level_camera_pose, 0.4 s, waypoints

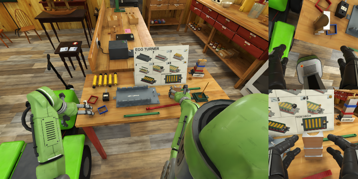R 296 638 585, 4 41 91, 100 0 -5, 69, tips 18 -43 147, 18 42 147, -18 43 147, -18 -42 147. L -300 597 358, 12 95 29, 91 -22 34, 126, tips 18 74 147, 18 -74 147, -18 -74 147, -18 74 147. Base. Camera 733, 0 73 68, 100 0 0
R574660396504541591600500495069t500500500i500500500m500500500r500500500 L425649339512595529591478534126t500500500i500500500m500500500r500500500 B500500500

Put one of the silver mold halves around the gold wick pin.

R574669398505541591600500495070 L425649340
